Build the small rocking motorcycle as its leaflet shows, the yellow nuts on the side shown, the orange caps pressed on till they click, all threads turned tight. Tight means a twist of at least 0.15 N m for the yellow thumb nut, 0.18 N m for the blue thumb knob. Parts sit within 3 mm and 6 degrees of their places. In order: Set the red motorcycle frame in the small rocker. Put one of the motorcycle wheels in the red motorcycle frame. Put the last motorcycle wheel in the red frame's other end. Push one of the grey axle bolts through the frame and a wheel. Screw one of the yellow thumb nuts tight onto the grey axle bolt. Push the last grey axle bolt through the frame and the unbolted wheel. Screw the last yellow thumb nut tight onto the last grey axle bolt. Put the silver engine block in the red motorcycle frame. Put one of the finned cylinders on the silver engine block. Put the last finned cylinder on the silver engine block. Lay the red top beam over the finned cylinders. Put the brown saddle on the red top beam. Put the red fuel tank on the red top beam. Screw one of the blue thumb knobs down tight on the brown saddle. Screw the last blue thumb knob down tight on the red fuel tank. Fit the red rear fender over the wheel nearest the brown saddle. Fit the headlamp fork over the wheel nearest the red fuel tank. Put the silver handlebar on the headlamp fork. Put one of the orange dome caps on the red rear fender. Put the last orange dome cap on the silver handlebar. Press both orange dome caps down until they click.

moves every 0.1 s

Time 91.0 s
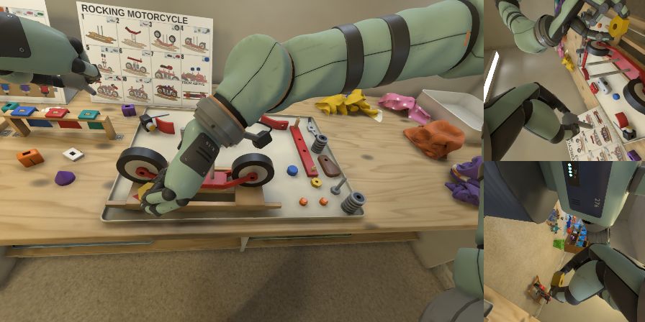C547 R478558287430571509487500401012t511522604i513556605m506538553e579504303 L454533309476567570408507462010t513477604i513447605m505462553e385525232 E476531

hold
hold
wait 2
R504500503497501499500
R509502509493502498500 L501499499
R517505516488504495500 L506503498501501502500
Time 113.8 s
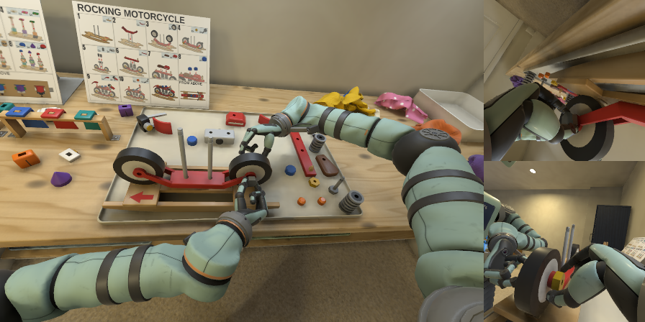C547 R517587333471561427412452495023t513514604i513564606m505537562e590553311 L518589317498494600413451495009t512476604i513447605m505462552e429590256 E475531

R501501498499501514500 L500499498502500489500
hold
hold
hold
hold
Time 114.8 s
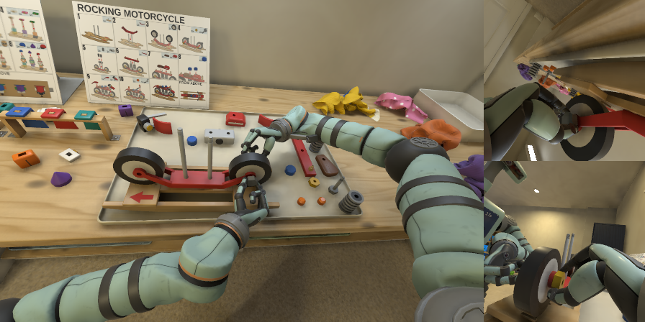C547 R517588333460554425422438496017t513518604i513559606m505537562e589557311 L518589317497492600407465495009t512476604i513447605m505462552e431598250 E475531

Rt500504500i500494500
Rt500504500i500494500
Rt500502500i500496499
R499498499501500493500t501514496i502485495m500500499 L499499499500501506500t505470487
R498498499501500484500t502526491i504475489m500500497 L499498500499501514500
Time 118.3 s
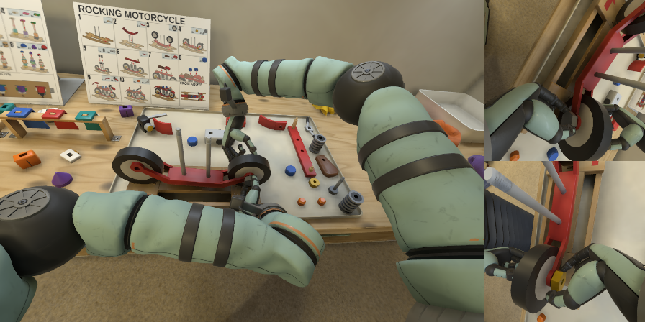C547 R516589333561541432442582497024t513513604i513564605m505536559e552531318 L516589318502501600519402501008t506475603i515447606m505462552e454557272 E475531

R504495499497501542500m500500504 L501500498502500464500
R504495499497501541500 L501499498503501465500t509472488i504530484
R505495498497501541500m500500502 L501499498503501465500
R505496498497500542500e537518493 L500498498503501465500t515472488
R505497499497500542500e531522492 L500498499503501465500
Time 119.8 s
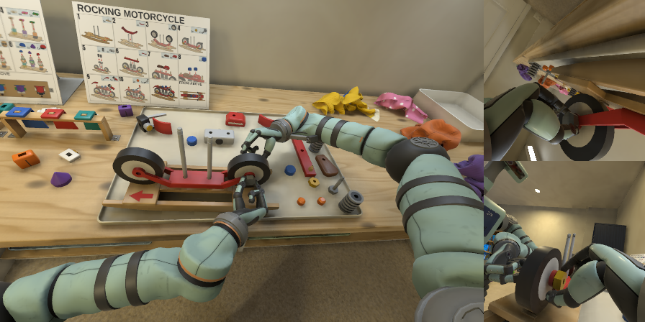C547 R518588333461554426422437496024t513514605i513564605m505536562e589557311 L517589317497492600407464495010t512477604i514448605m505462552e428592254 E475531

Le502505497
Lt507468486i505528486e504513492
Rt500503500i500498500 L500498499500500499500e506515490
R499498499500501500500t500505500i500495500 Le505510493
R498497500 L501499499
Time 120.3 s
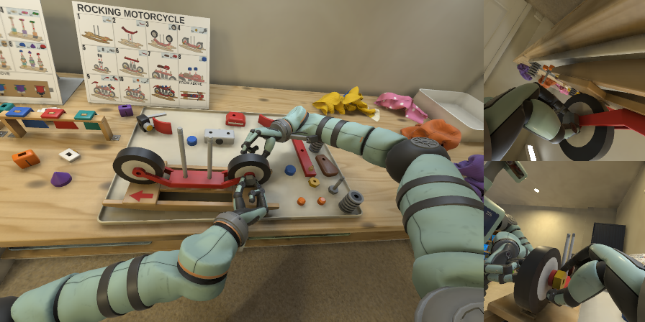C547 R517588333460554426422438496019t513517605i513561605m505536562e590557311 L517589317497492600407465495010t514477604i513448605m505462552e430597251 E475531

R498498500t500505500i500495500
Rt500504500i500495500
Rt499500500i500497500
R499498498500500499500t500510498i501490498m500500499 L499499499500500501500
R499497498501500491500t501522493i503479493m500500497 L499499499500500507500
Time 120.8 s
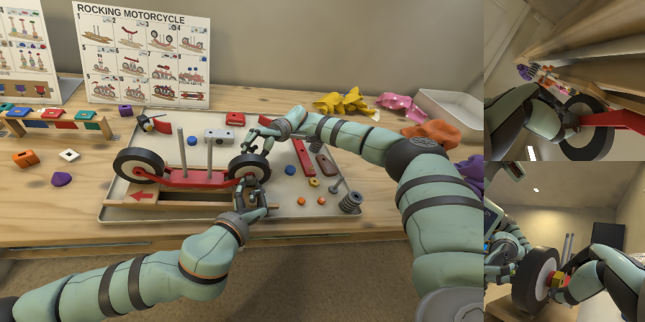C547 R517588334461555426420440496015t513520605i513557605m505536562e589557311 L517589317498492600407463495010t515477604i513448605m505462552e430597251 E475531

R498497498501500481500t503532487i505471486 L499499499499500516500
R496497498502500471500i505471487m500500497 L499498499498500525500
R495497499503500463500t503531487i505470486m500500497 L498498499498500532500
R494498499503500459500t503528489i505473488 L498498500497500534500
R494499499503500459500t501523492i504478492m500500497 L499498500497499535500t501469486
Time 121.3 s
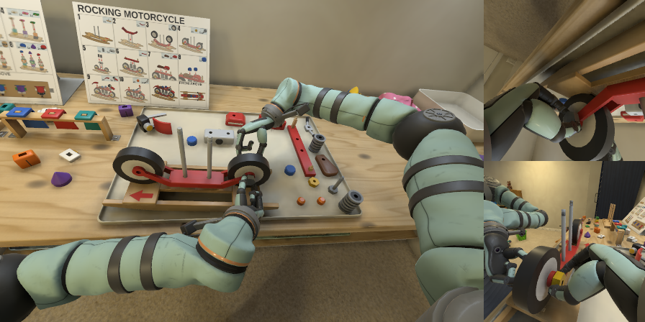C547 R516588334503569428400499495012t514522604i513556605m506537557e585544314 L517589318501495600440420497009t517477604i513448605m505462552e433584262 E475531

R494499499503500459500t501526490i504475490 L499498500498499535500
R495500499503500459500t502529488i505472488m500500497 L499498500498500535500
R495500498503500459500t502530487i502471486 L498497500497499535500
R496501498503500459500m500500498 L499497499497499535500t500469486i506529485
R496502498503500459500i505472487m500501498 L499497499498499535500
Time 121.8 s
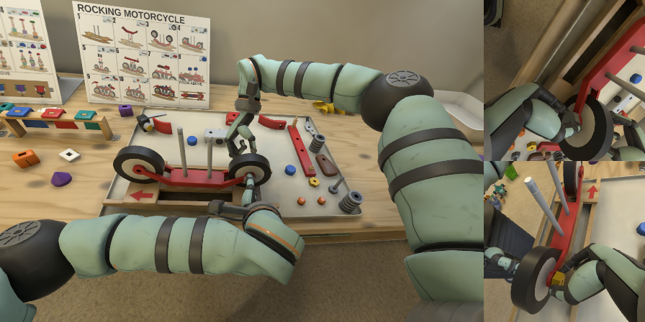C547 R516588334552550430429570497011t514522604i514555605m506537554e565533318 L517589318503500600504400500009t516477604i513448605m505462552e447572269 E475531

R496503498503499459500 L499497500498499535500
R498504498502499458500 L499497499498499535500e528495500
R499504498502499459500 L499497499499500534500
R499502498502499466500 L499497499499500529500
R500501498502499475500 L499496499499499522500t499469486
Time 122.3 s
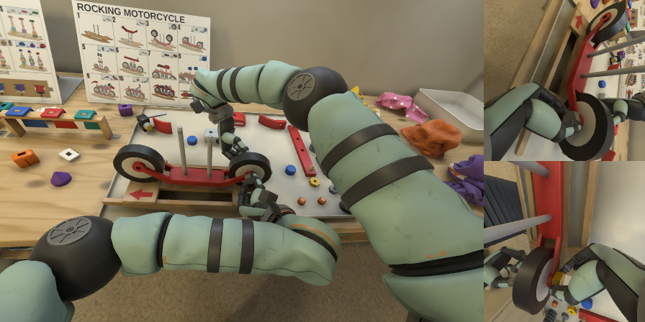C547 R515588334572505431493600500012t514522604i513555605m506538553e532534314 L517589318502506600561421503009t519476604i513447605m505462552e462568269 E475531

R501501498501499486500 L499497499500499512500
hold
Lt495470486i506530484
hold
hold
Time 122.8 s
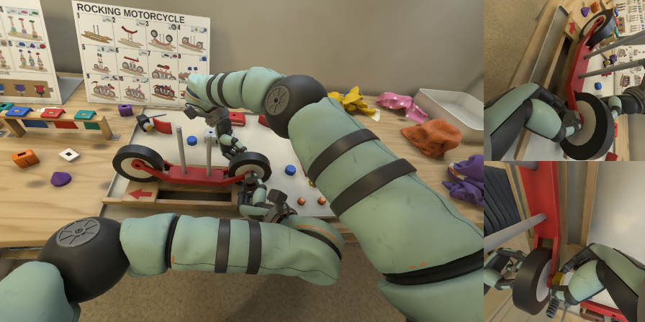C547 R515588334573499432502600501011t513522604i513555605m506538553e526537312 L517589318501506600566425504009t519476604i513447605m505462552e464567268 E475531

Lt494470487
hold
Rt502524491i503476490
R502500496t501510498i501491498 L497497497501499501500t493470486i506531483
R503500495499499502500t500499500i499500500 L496496496501499502500e498496501
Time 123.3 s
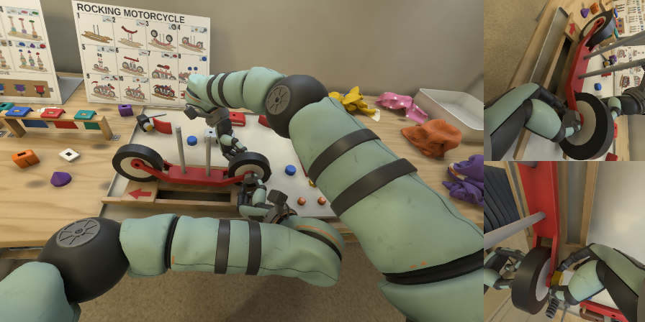C547 R515589334573500432501600501013t514521604i518556605m506538553e526536312 L517589318501506600566425504009t517476604i513447606m505462552e464568268 E475531

R502500495t500499500i495501500 Le498494502
R503500496500499502500t499499500i498502500 L497497499502499500500
R503499497499500509500i499502500 L497498499502499493500e493491504
R503497497498500519500t499497499i499505499m500500501 L497497499502499484500t494470486e487482507
R503496497497500530500t498495499i498508499m500499505 L497498499502500475500e480477508
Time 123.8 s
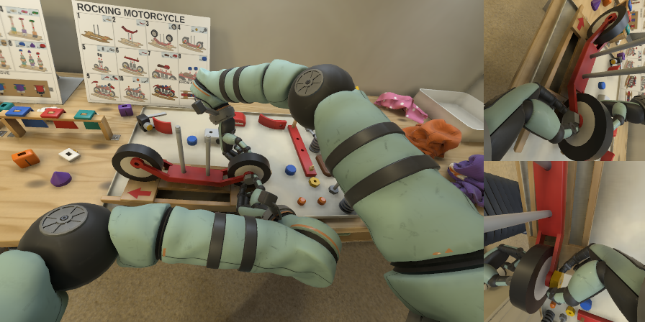C547 R516589333573510433487599500018t514517605i514559605m506538553e534533315 L517588317501505600557418503009t513476604i513447606m505462552e462562270 E475531

R502495497497500538500i499506500 L498499499503500468500e474478507
R502494498497501542500i499502501m500500505e559498506 L499499499503500465500
R503494498497501543500t500500501m500500505 L500499500502500464500t504471488e468507500
R503494498497501542500m500500505 L500499500502501465500t508472488i504530484
R504494499497501543500 L501499498503501465500t512472489i504529485
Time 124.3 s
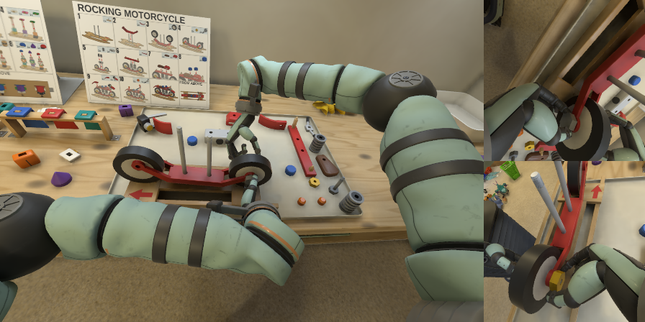C547 R516588333544557431418557495024t513513605i513564606m506537561e566533317 L516589318502499600489401499007t501475602i515449605m505462552e446561271 E475531

R505495499497501543500t500501500 L501499498503501465500t514471489i503527486
R505496498497501542500 L501499498503501465500t515471488i503527486
R505497498497501542500 L500498498503501465500
R505498499497501543500 L500499499503501465500t515470488e477537481
R505498499497501543500i501501500 L500499499503500465500
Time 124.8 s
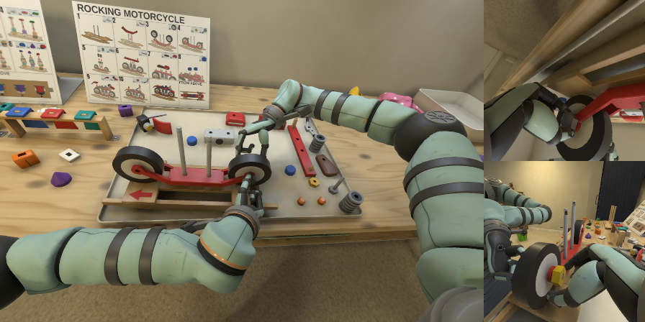C547 R517588333497569428401489494023t513514605i512564606m506537562e586545313 L517589318500495600434425496008t504476603i515449605m505462552e432576265 E475531

R504499499497500542500 L500499498503500466500t515470487
R504500499497500536500 L500499498503501471500
R503500499498501527500i500499500 L500499499502501478500
R501499498499501516500 L499499499502500488500
L499500498501500496500
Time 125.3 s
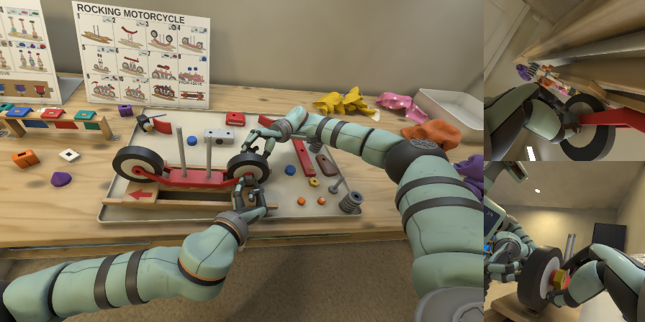C547 R518588333460554426423437496024t513514605i513564606m506537562e589558311 L517589317497492600407464494010t514477604i514448605m505462552e428591255 E475531

hold
R500498499
hold
L500499499e502506496
Le505513491
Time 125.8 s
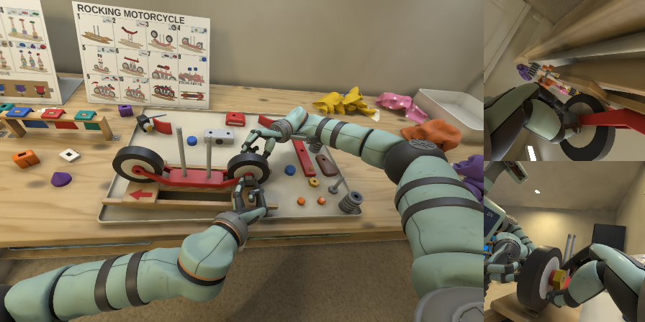C547 R518588333460554426423437496023t513514605i513564606m506537562e589558311 L517589318497492600407464495010t515477604i514448605m505462552e428593254 E475531

Rt500503500i500496500 Le506515490
R499497499t500505500i500494500 L500500501
R498496500500501499500t500505500i500499500 L501500501500500500500
R498497500t500505500 L501500501
Rt500504500
